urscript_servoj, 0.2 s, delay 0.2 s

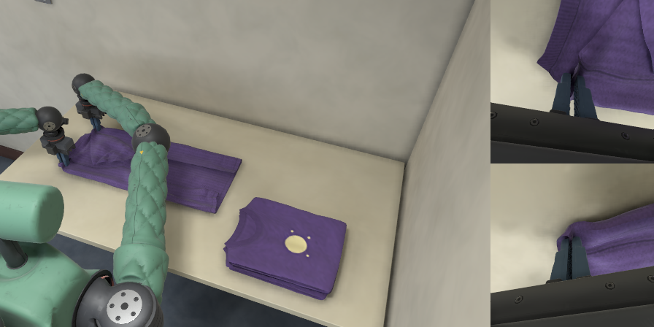R joints 97 -19 -105 47 -74 83 -116, 833 392 24, 0 -3 -100, -2 -100 3, 3. L joints 116 71 -121 124 93 -81 50, 616 394 23, 0 0 -100, -1 -100 0, 7. Torso joints 475. Base. Camera -267 -603 1192, 67 21 -71, 33 -94 3
servoj([1.6956, -0.3232, -1.8299, 0.8151, -1.2928, 1.4524, -2.0212]) # right
rq_move(248) # right
servoj([2.0300, 1.2372, -2.1099, 2.1598, 1.6307, -1.4057, 0.8666]) # left
rq_move(239) # left
set_torso([0.475])
set_base([0.000, 0.000, 0.0000])

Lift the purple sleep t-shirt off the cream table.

servoj([1.7194, -0.2691, -1.8019, 0.8913, -1.2865, 1.4205, -1.9993]) # right
rq_move(255) # right
servoj([2.0745, 1.2103, -2.1166, 2.1649, 1.6581, -1.4402, 0.8898]) # left
rq_move(242) # left
set_base([0.000, 0.000, 0.0002])
